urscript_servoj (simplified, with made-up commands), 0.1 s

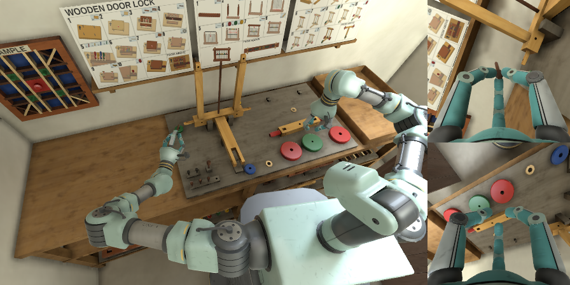R joints 97 45 -81 106 144 -128 63, 475 -230 1068, 1 0 -100, 72 70 0, 28, tips 0 -22 147, 19 11 146, -19 11 146. L joints 59 72 -98 107 92 49 9, 574 354 979, 95 -30 5, -21 -77 -60, 10, tips 0 14 144, 10 -7 144, -11 -6 144. Torso joints 380. Base. Camera -31 278 1780, 55 -9 -83, -14 -99 2
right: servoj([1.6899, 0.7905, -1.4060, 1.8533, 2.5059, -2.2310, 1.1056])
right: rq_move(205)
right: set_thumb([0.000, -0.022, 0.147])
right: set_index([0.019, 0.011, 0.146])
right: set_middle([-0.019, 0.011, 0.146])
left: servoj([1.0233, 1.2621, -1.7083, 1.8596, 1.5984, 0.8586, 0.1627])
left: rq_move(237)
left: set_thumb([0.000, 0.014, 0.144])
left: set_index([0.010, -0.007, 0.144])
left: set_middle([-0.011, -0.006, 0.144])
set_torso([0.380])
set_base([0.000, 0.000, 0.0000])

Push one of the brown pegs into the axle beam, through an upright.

right: rq_move(204)
right: set_thumb([0.000, -0.022, 0.146])
left: servoj([1.0738, 1.1114, -1.6876, 1.9965, 2.0820, 1.0873, -0.4601])
left: rq_move(255)
left: set_thumb([0.000, 0.009, 0.142])
left: set_index([0.004, -0.003, 0.140])
left: set_middle([-0.006, -0.004, 0.141])
set_base([0.000, 0.000, 0.0003])
